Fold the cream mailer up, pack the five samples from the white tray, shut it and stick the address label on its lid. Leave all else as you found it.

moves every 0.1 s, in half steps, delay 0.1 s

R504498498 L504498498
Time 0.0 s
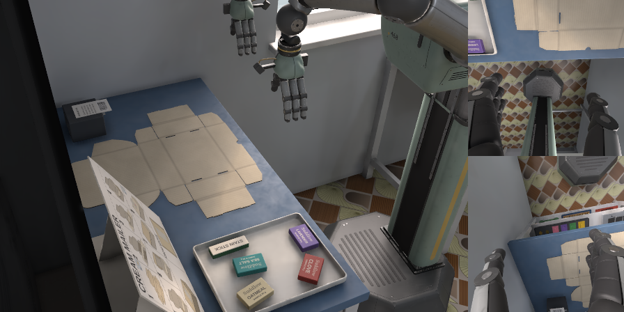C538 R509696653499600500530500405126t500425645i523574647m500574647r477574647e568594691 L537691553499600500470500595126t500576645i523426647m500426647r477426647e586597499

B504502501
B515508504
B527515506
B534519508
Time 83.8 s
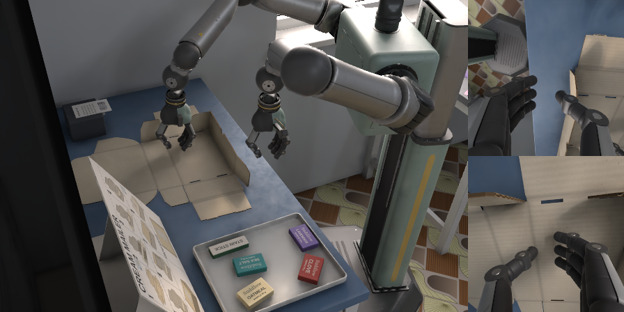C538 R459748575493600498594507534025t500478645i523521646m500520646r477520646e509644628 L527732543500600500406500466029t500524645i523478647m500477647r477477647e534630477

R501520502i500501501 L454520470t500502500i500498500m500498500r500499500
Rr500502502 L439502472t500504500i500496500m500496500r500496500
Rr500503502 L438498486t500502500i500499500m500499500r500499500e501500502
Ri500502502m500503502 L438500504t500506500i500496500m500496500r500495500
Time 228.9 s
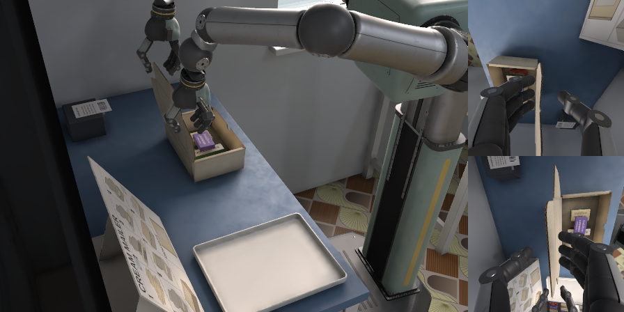C538 R452679571486599493590515541039t500471645i523528646m500528647r477528647e512592630 L472693526487597520410497456036t500528645i523474647m500474647r477475647e544601471

R506508499
Rm500495500r500495500
Rt500504500i500495500m500495500r500495500
Rt500504500m500495500r500495500
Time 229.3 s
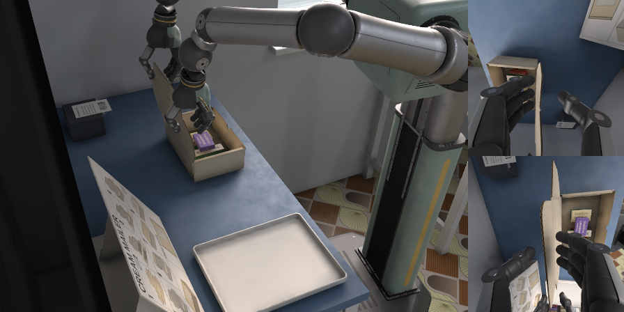C538 R452681571486599493590516541030t500475645i523523646m500522647r477522647e512593630 L472693526487597520410497456036t500528645i523474647m500474647r477475647e544601471

Rt500504500i500496500m500495500r500495500
Rt500504500i500495500m500495500r500495500
Rt500504500m500495500r500495500
Rt500504500i500495500m500495500r500495500
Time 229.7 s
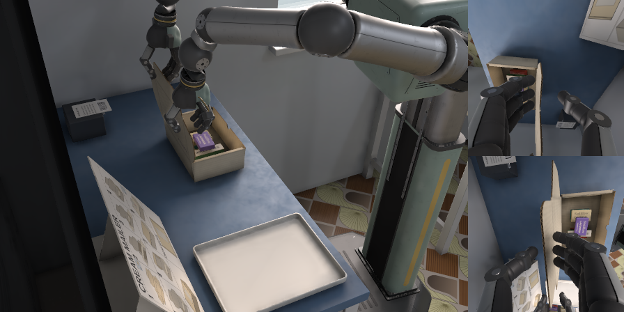C538 R452681571486599493590516541020t500479645i523518646m500517647r477517647e512593630 L472693526487597520410497456036t500528645i523474647m500474647r477475647e544601471

Rt500504500i500495500m500495500r500495500
Rt500504500i500495500m500495500r500495500
Rt500504500i500495500m500495500r500495500
Rt500504500i500495500m500495500r500495500
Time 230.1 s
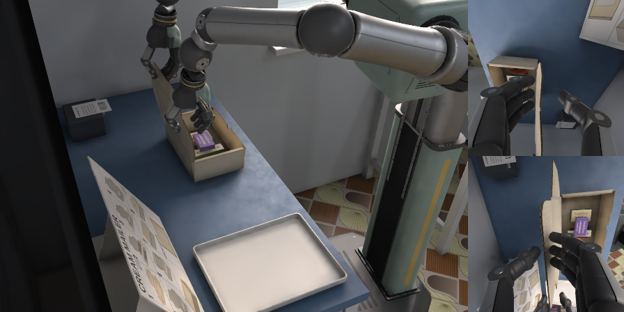C538 R452681571486599493590516541010t500483645i523513646m500511647r477511647e512593630 L472693526487597520410497456036t500528645i523474647m500474647r477475647e544601471

Rt500504500i500495500m500495500r500495500
Rt500504500i500495500m500495500r500495500
Rt500504500i500495500
Rt500501500i500499500m500499499r500499499
